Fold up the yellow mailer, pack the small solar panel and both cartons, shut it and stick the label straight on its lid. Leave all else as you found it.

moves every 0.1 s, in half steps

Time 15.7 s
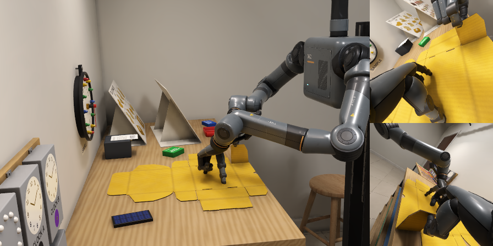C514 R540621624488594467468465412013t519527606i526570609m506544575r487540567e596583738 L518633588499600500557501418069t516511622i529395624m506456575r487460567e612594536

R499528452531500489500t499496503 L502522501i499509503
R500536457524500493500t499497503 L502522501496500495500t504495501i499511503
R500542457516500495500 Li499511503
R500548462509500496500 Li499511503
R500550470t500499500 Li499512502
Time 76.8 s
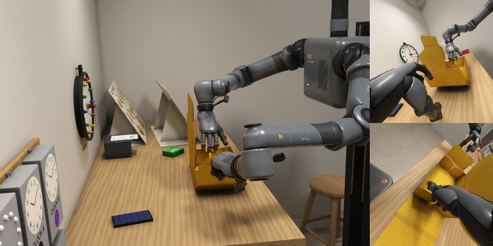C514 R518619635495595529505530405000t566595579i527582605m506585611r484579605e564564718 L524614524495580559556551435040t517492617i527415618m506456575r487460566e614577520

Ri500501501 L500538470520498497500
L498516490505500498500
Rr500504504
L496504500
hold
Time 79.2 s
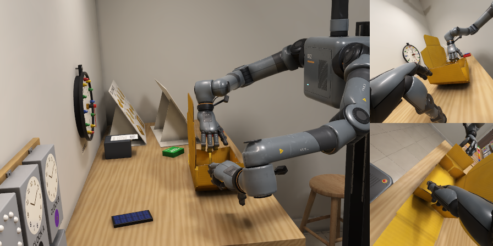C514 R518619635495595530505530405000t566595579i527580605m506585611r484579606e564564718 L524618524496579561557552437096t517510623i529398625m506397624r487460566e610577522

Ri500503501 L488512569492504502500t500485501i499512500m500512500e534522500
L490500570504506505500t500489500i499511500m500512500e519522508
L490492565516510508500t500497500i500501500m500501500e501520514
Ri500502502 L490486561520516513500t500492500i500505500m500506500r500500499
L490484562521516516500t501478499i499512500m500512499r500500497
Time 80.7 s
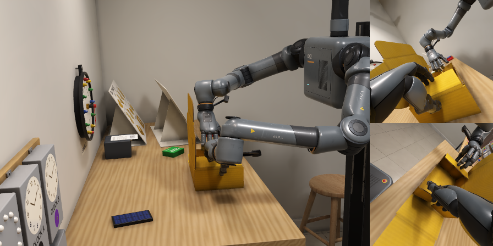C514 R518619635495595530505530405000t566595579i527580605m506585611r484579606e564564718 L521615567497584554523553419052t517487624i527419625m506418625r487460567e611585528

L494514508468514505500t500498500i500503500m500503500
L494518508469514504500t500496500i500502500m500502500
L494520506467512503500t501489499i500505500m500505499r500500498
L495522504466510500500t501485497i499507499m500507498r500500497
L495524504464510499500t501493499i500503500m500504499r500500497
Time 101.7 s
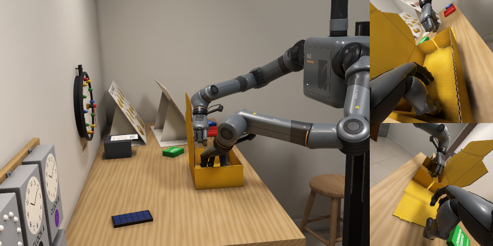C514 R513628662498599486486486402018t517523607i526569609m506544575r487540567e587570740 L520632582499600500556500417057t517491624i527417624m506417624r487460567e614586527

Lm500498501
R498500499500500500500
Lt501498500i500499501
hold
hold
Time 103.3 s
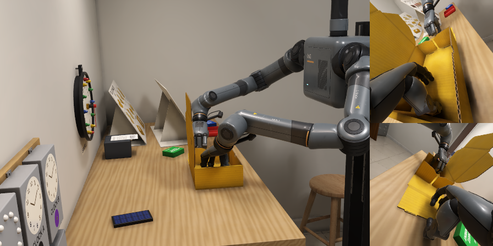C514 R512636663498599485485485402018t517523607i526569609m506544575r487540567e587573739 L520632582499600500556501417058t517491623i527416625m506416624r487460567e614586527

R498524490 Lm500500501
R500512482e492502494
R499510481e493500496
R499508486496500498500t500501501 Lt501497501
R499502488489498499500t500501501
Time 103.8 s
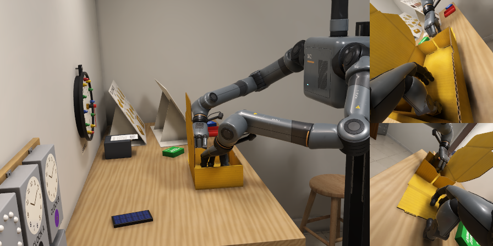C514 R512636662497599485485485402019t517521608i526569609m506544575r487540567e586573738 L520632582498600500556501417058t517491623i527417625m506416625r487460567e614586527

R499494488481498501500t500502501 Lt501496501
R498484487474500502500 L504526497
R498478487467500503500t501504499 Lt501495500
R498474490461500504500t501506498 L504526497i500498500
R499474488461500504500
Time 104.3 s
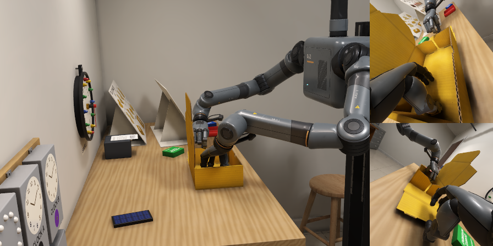C514 R512631661494591459487459410022t516518610i526569609m506544575r487540567e592577739 L520632582499600500556501417058t517491624i527417625m506417625r487460567e614586527

R499474486464500504500t502508497 Li500497500
R499476481467500503500t502509497
R501478478474500502500t502509497 Lt501494500
R501478473481500501500t502509498
R501480464t502508498
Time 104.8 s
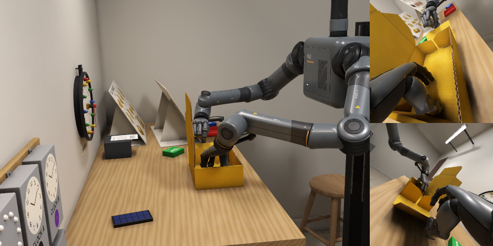C514 R512623658491579440489439421015t517525605i526569609m506544575r487540567e596583737 L520632582498600500556501417058t517491624i527417625m506416625r487460567e614586527

R501484460e495498497 Li500497500m500499500
R500488457t502502501e490496497
R500494457t502499503e492500494 Lt500494500
R501498464t501496504e495504493 L502526501
R503504470t500493506e496504495
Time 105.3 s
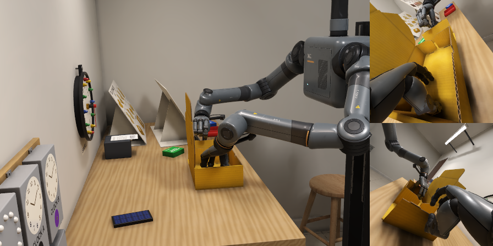C514 R513619649491579440489439422011t519529604i526569609m506544575r487540567e594583736 L520632582499600500556500417058t517490624i527416624m506415624r487460567e614586527

R501508473500500500500t500491507 L502526501501502498500
R497502480502500501500t499494504 Li500498501
R497502489t499496502 Lm500501501
hold
hold
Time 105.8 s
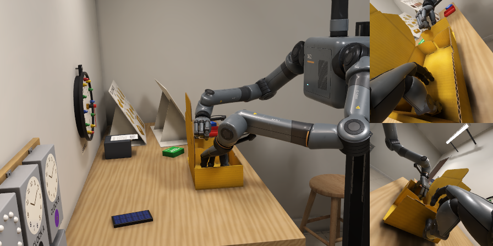C514 R514619646491580440489440421020t518520610i526569609m506544575r487540567e593583736 L520632582498600500555501417058t517491624i527417625m506416625r487460567e614586527

Rt500500499
R495504497t500502499
Rt500502499 L504526500
Rt500503499 Lt500493499
R496504495501500498500t500502499i500499500 L503526499
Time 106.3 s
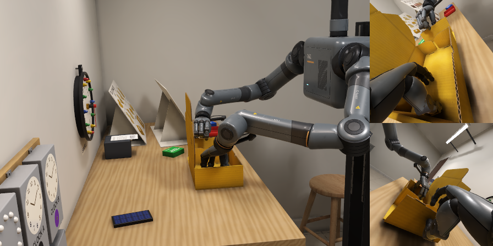C514 R513619646491580440489440421019t518521608i526569609m506544575r487540567e593583736 L520632582498600501555501417057t517490623i527417625m506416625r487460567e614586527

R496504498509504496500i499493500 Li500496499
R496506500522508493500i499491500 Lt500494500
R497506501528510490500t500505498i500499499m500500499r500500499
R497506501528512490500m500500498r500500498 Li500499500
R497506501528512490500t501508498i500499499m500500498r500500498 Li500502501
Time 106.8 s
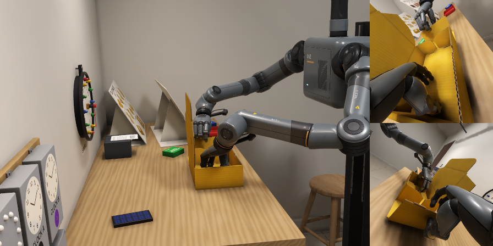C514 R513621647493591460478459412015t517524608i526565608m506544573r487540566e589574740 L520633582498600500555501417058t517490623i527414624m506417624r487460567e614586527

R498506499528510490500t501508498m500500498r500500498 Lt500494501
R496508498528510490500i500496499r500500498 Li500503501
R498508499528510490500t502507498i500497499m500499498 Li500503500
R498508499528512490500t502508498i500497499r500500499e474474493 Lm500499500
R498508499527512492500t502508498i500497500r500501499 Li500503499
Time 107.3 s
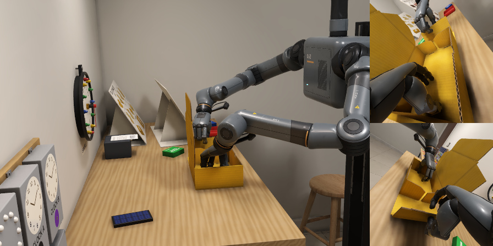C514 R513622649499599486466486407008t517527608i525559606m506544571r487541563e583565740 L520632582499600500555501417058t517490624i527414625m506417625r487460567e614586527

R496506498519508494500t502509497i500496499m500499499 Li500504500m500498500
Rt502510497i500496499r500500499
Rt502511496i500496499m500500498
Rt502512496i500497499r500500499 Li500504500
Ri500498499m500499498r500500498
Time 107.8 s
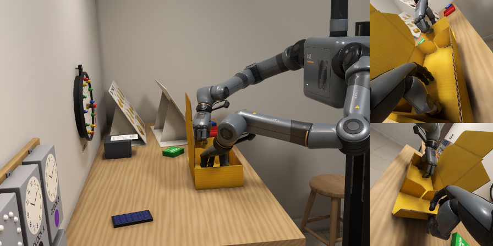C514 R513622649500600491464492407003t516530608i525554605m506545569r487541562e581564739 L520632582499600500555500417057t517490624i527415625m506416624r487460567e614586527

Rt503514495i500496499
Rt503515494i500495499m500499499r500500499 Li500504500
Rt503515494i500495499 Lt500495500
Rt503515493i500495498 Li500505500m500498501
Rt503516492i500495498m500500499
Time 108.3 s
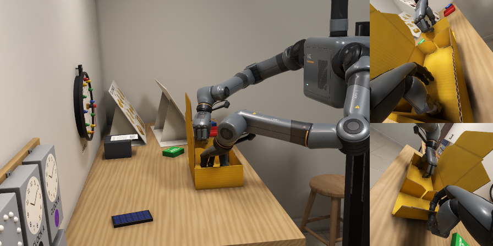C514 R514622649500600491464492407000t517535608i524550605m506544568r487542561e581564739 L520632582499600500555500417057t516490624i527416625m506416624r487460567e614586527

Rt503516492i500494498 Lt501495499
Rt503517491i499493496r500500499
Rt503517490i499491495
Rt503518490i499490494
Rt504519490m500500499r500500499
hold
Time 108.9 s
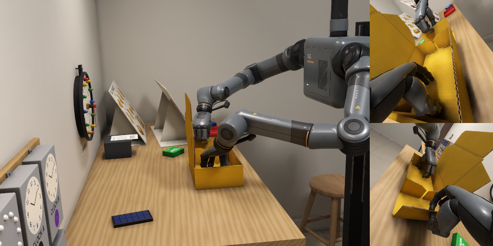C514 R514622649500600491464492407000t515536609i524550606m506544567r487542560e581564739 L520633582498600500555501417057t517490623i527417625m506416624r487460567e614586527

Rt505520489i499488492r500500499 Lt501495501
hold
R495492493504500500500t506520488i499487491m500500499
R495464479513500500500t506521487i499486490r500500499
R494446465525498500500
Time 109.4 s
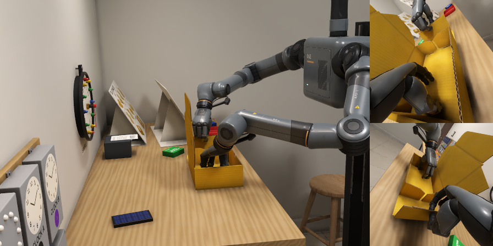C514 R514617647500600498464498407000t515537609i524550607m506544566r487542559e579563738 L520632582498600500555501417056t517490624i527418625m506416625r487460567e614586527

R495450454533498502500t507522486i499485488
R497462446537500504500 Li500502501
R499472443539500503500 Lt500496500
R500480441539500503500t507523485i499484487m500500499r500501499
R499486438539500503500 L505526498i500501500
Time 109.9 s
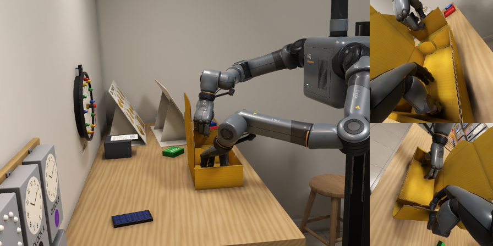C514 R514608634497595533464529412000t515537609i524550607m506544565r486543558e564558722 L520632582498600500555501417056t517489624i527418625m506416625r487460567e614586527

R499492438539500503500t508524484i499483486 Lm500499500
R498498436539500503500 Lt500497500
R498502444530500503500t505516491i499489492 Li500501500
Rt501503499i500498499
R494502499498500499500t500499500i500501500 Li500501500m500501500
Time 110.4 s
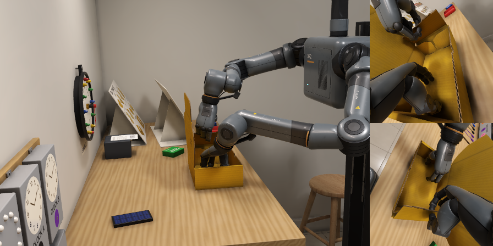C514 R515607623496584554463549421000t515536609i524550607m506544565r486543558e554555700 L520632582498600500555501417056t517489624i527417625m506415625r487460567e614586527

R493500510494500499500t500498500i500502500 Lt500498500m500501500
R494502515488500498500t500500499i500501500 Lt500498500
R495502527477500497500t500500499i500501500e518506559 Lt500498500i500500499m500501500
R495502540469500495500t500495499i500506500m500500501r500500501 Li500499500
R493502546464500495500t502489499i501513501m500499505r500498504
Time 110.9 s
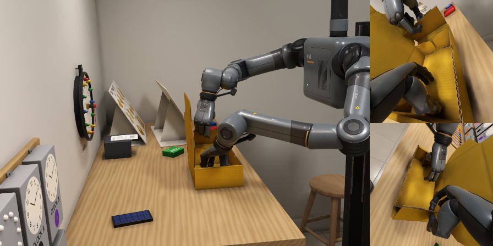C514 R514607630497593536464533413002t515531608i525555607m506544565r486543558e559556712 L520632582499600500555501417056t517490623i527418624m506416624r487460567e614586527

R493502544463500496500t502496499i500505501m500500506r500499505
R492498541463502496500t503495499i501507502m500500506r500498506
R494494537464504495500t501494500i501509501m500500505
R495490536466506496500t500489500i501515501r500499503 Lt501498501
R494490537465506497500t500498500i501504500m500500502r500500502 Li500498501
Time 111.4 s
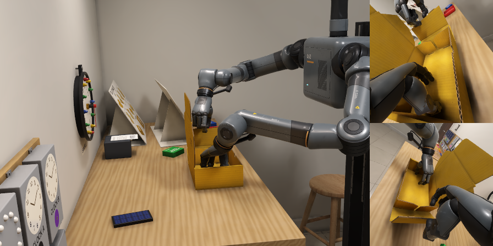C514 R514605640500600503461502408022t517519608i526572609m506544574r487540565e572559732 L520632582499600500555501417056t517490624i527418625m506416624r487460567e614586527

R494492542465506497500t500497500i500505500 Lt501499501m500501501
R494498549466506496500t500493503i501508502m500500501 Li500498500
R495506556464504495500t500487510i501514510 Li500497500
R494514562464504495500t500485514i501516515
R493518564464504495500t500484511i501514511
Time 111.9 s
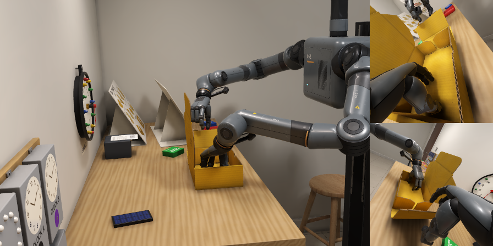C514 R514605654502595469457473414046t517505621i528590623m506544575r487540566e587560746 L520632582498600500555501417056t517489624i527417625m506417625r487460567e614586527

R494524562464504495500t500495503i500499499 Lm500500499
R496536559466504496500t500506494i499493494
R497550557467504494500t500508494 Lt501500500i500497500
R495558556465504493500
R494550545470502493500 Lm500500501
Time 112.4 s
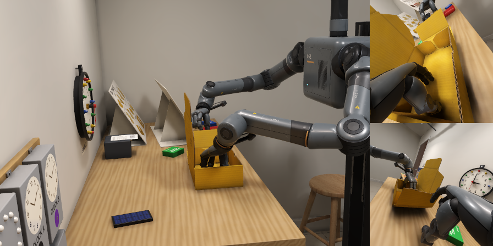C514 R513616670504579439452448429040t517508617i527584618m506544575r487540566e601573747 L520632582499600500555501417056t517489624i527417625m506417624r487460567e614586527

R498528521484500496500 Lt500501500
R496510503 Li500497500
hold
hold
Ri500501501 Lt501501500
Rt500497503i500505504m500501508
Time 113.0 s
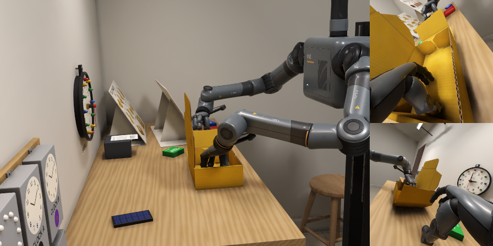C514 R513618671505577436452446431040t517508617i527585618m506544575r487540566e602577745 L520632582499600500555501417056t517490624i527417625m506417625r487460567e614586527

Rt500490505i501512506m500509527
Rt500485505i501514505m500535544 Lm500499500
Rt500484502i501511502m500557538
Ri501508499m500551519 Lt501501500
Rm500527503
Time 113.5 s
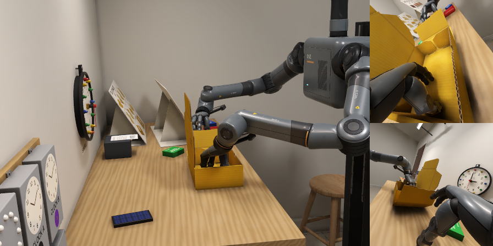C514 R513618671505577436452446431094t516489622i529603624m506596625r487540566e602577745 L520632582499600500555501417057t517490623i527417625m506416624r487460567e614586527

Ri500503499m500511499 Li500497500
Rm500505500 Lt501502500
L505524498499500497500
hold
R499504488504500500500t500504501i499491501m500494500e494490503
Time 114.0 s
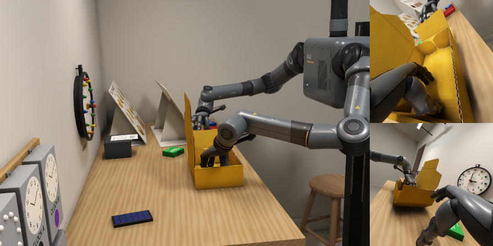C514 R513618671505577436452446431096t517488622i529606623m506607625r487540566e602577745 L520633582498600500555501417057t517490623i527417624m506416624r487460567e614586527

R501514460512500502500t500509502i499485502m500489500e486486501 Li500496500
R500516436514500503500t500512501i499485501m500488500e478492495 Lt501502501
R501508430505496503500t500514500i499489500m500488500e478506486
R503496431493494505500t500511500i500496500m500488500e482520479
R502486433482488509500t500505500i500496500m500495500 Lm500500501
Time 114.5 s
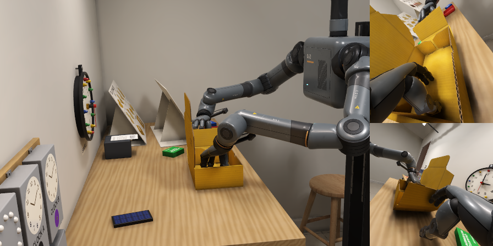C514 R514619654504579438457446428065t517506624i527587625m506588625r487540566e597577742 L520632582499600500555500417057t517489624i527416624m506416624r487460567e614586527

R501482435478484511500t500505500i500497500m500495500
R501482435478484511500t500507500m500498500
R502484433481488510500t501517499i500494500m500493499r500500498 Li500498501
R503490431487492507500t502526496i499488499m500488498r500500497
R503496429493494505500t500497500i500500499m500498500r500500501e479512471 Lt501503500i500499500
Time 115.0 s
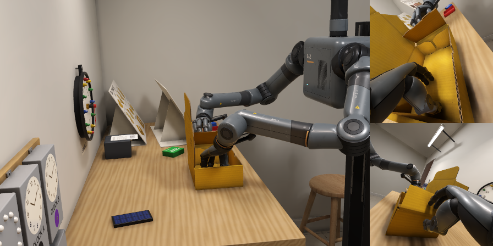C514 R516614636505568427470431434033t518527622i526576624m506577623r487540564e593588731 L520632582498600500555501417057t517490624i527415625m506417625r487460567e614586527

R502500433501494507500i500505500e475502475 Li500499500
R502504445511492508500i501508501 L504526497m500498500
R501506464522490509500i500503501m500503501
R500508479528488511500t499500500i500498500m500501501 Li500499500
R498508487532488512500t500501500m500500501 Li500499500
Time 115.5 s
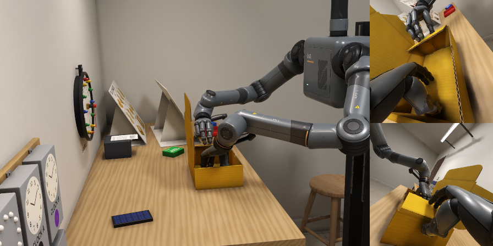C514 R516615626505579439483441421053t517512624i527582625m506582624r487540567e585584728 L520632582498600500555501417058t517490624i527415625m506417625r487460567e614586527

R497510489532486512500t500502500i500501500m500500501 Li500501500
R498512490530484511500t500505500i500499500m500498500r500500499 Lt501502501
R498514490531486510500t501512499i500496500m500495499r500500497
R498516490534488509500t501517498i499492499m500492498
R498520490533488506500t500509499i500497500m500495499r500500497 Lt501503500
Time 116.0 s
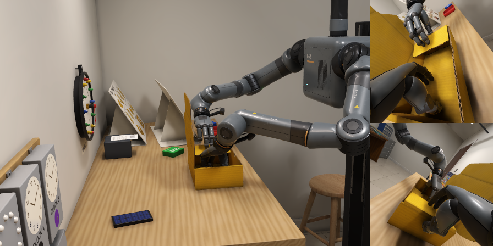C514 R516618625502594466499466406041t518520623i526576624m506578624r487540564e575575726 L520632583499600499555500417058t517491624i527416625m506416624r487460567e613586527

R498524490534488504500t500501500i500502500m500498500e464468479 Lt501497500i500502500m500502500
R497528489534490504500 Lt501490499i500505500m500505499r500500497
R496528491534492504500t500504500i500498500m500497500 Lt501484499i499508500m500508499
R498528495537494504500 Lt501486499i499508500m500505499r500500497
R498528495537498504500r500500501 Lt501490499i499506500m500500501r500500497
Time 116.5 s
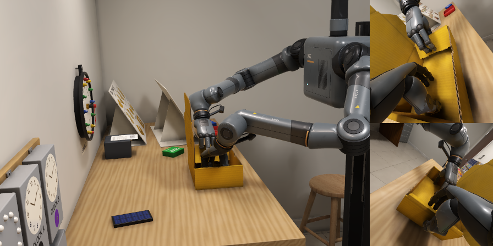C514 R516625625500600499508499400039t517521623i526576625m506576624r487540563e566568719 L520632582499600500555500417051t516487624i527416625m506423623r487460563e614586527

R496530495535500503500t500507499i500497500m500497500 Lt501494500i500504500m500497501r500500497
R496532498536500501500t500508499i500497500m500496500 Lt501498500i500503500m500496501r500500497
R496526498530500503500t500509499i500496500m500496500r500500499 Lt501500500i500502500r500499498
R496516498517500502500t501509499i500496500m500496500 Lt501501500m500497500
Rt501510498i500495499m500495500 Li500501500r500499501
